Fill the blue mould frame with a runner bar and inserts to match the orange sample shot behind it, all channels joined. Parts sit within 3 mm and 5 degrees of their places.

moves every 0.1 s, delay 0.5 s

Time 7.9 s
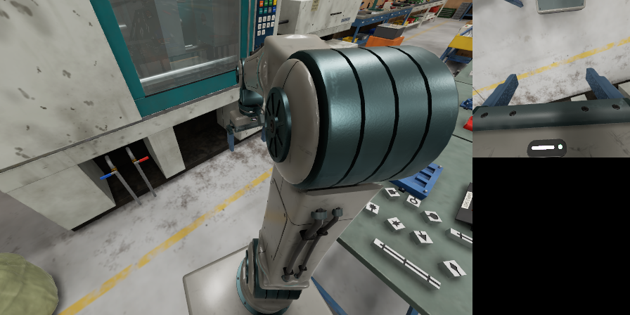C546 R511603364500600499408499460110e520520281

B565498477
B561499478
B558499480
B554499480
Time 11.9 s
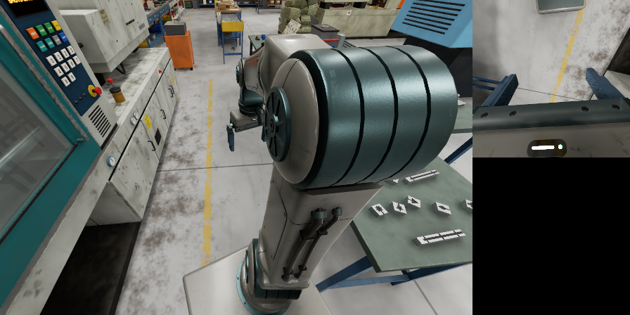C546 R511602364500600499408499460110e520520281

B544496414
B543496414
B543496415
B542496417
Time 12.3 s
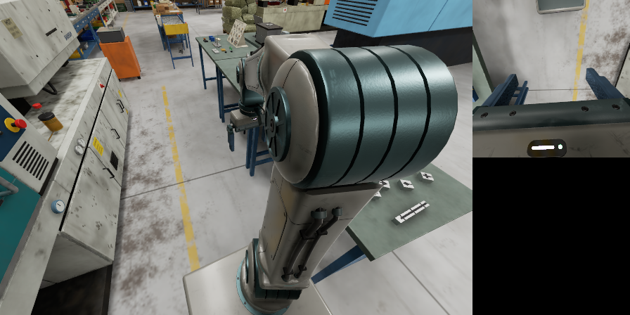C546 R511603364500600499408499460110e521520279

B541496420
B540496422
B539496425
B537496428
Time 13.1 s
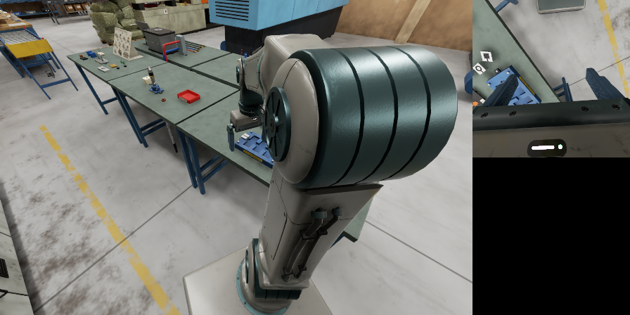C546 R511603364500600499408499460110e521520279

B529498448
R500500500 B526498454
B524498459
B522499462
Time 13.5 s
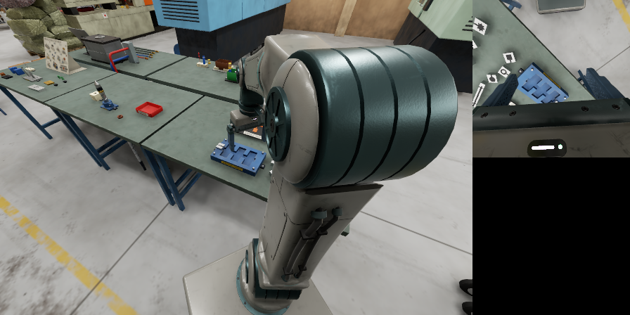C546 R511603364500600499408499460110e521520279

R500500500 B520499467
B517499471
B515499474
B512499478
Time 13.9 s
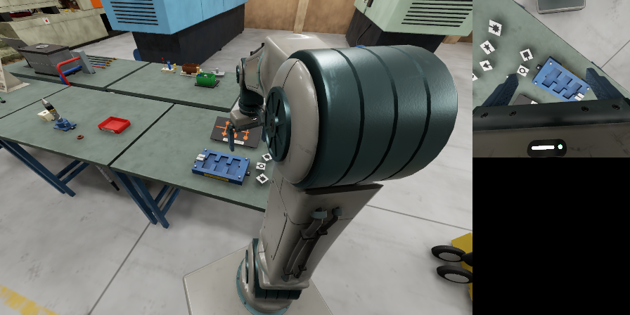C546 R511603364500600499408499460110e521520279

B510499483
R499500499 B507499488
B504499492
hold
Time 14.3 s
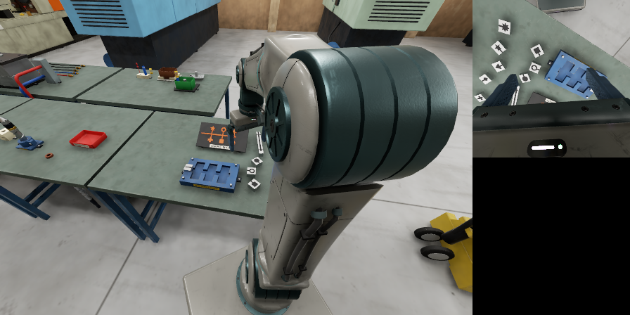C546 R511603364500600499408499460110e521520280

hold
hold
hold
hold
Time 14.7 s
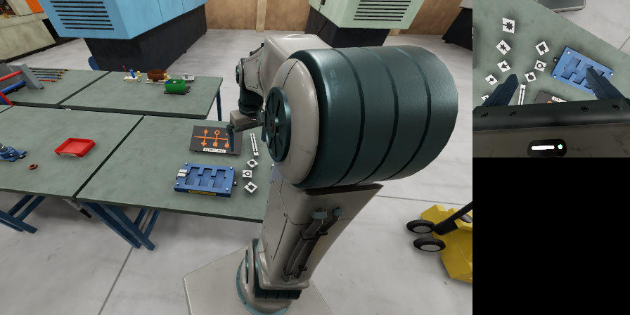C546 R511603364500600499408499460110e520520280

hold
hold
hold
R509506504500501500493 B500500500
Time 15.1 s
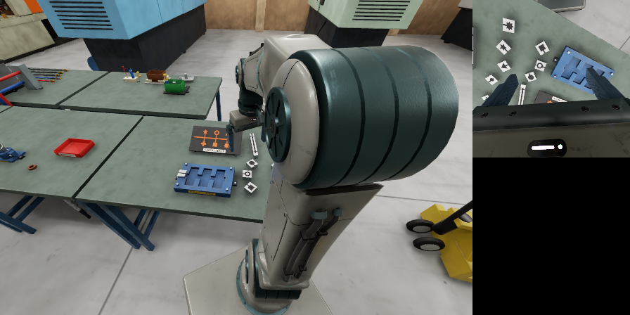C546 R511603364500600499408499460110e520520281

R519513508500503500479
R532522514500505500500
R542529518500507500487
R548534520500508500500
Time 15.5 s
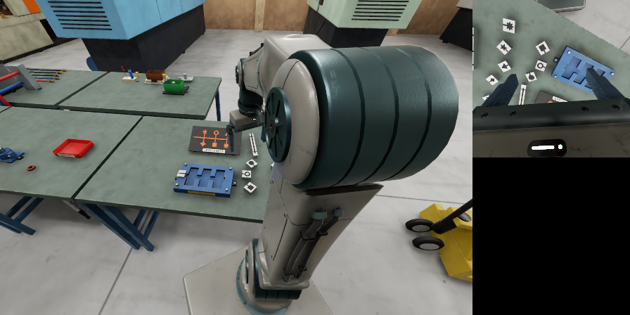C546 R511603364500600499408499460110e520520281

R549535521500508500490
R548536521501508499500
R548536521501508499492
R549536520500508500500
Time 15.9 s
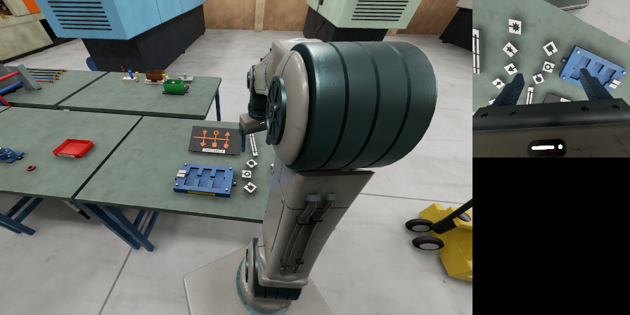C546 R520609368500600499406499465077e521520285

R549536521500507500494
R548537520501507499500
R547537520501508499496
R546537520501508500500
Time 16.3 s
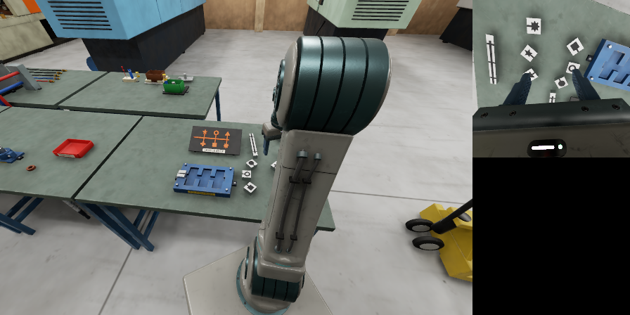C546 R543626378500600499402500478058e527524304

R547538520501508500500
R545537519500507499500
R541535518500506499500
R534529515501506500500
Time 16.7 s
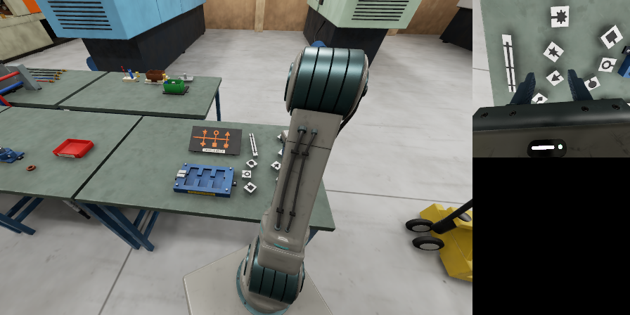C546 R563642387500600499401500489048e536532321

R528523512501505500500
R518517507
R509512504500501499500
R503506502
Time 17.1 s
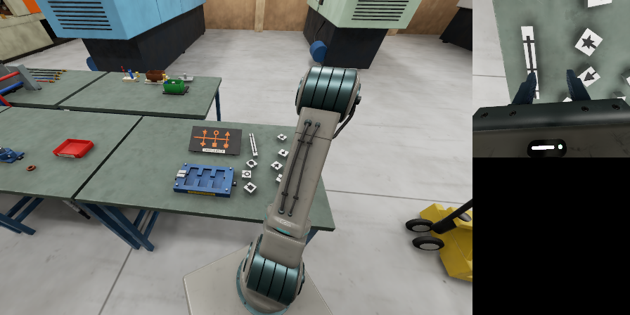C546 R582657395500600499400500500048e547544336

hold
hold
hold
hold
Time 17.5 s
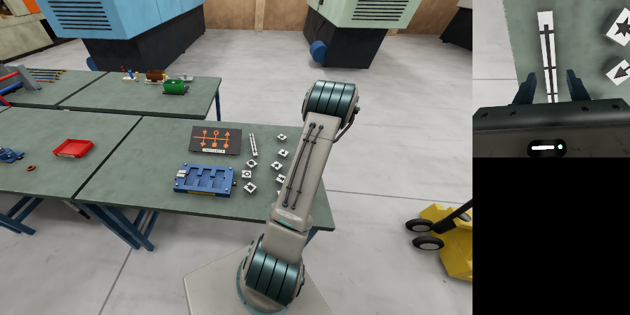C546 R591666398500600500400500505048e552552341

R500510501
R500520502
R500526503500501500500
R500525503
R499521501
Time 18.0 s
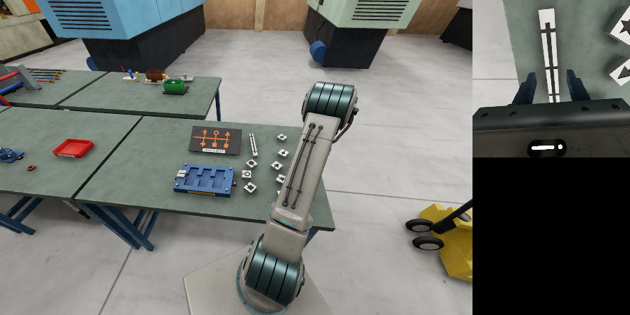C546 R591666399500600500400500505048e552552342

R500515500
R500508500
hold
hold
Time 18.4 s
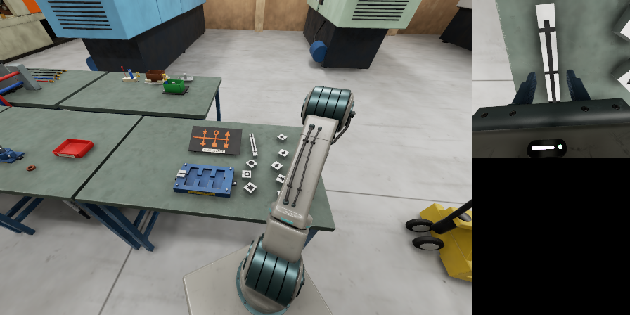C546 R591674399500600500400500506048e554556345

R499499500500500500466
hold
hold
hold
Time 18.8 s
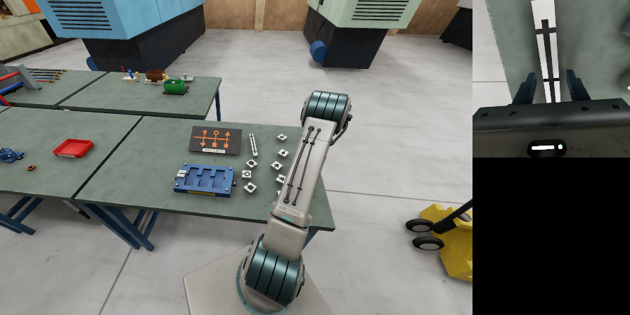C546 R591680400500600500400500506048e555560347

hold
hold
R500487500
R497473499500499500500
